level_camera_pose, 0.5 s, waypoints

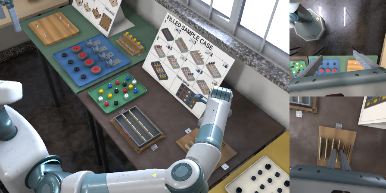R 249 1054 721, 0 100 0, 80 0 60, 15. L -605 817 1198, 0 100 0, -70 0 71, 128. Base. Camera 1093, 0 74 68, 100 1 0
R562763430500600500580500560015 L349704550500600500430500571128 B500500500

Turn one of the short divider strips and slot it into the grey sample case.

R562766430500600500580500560015
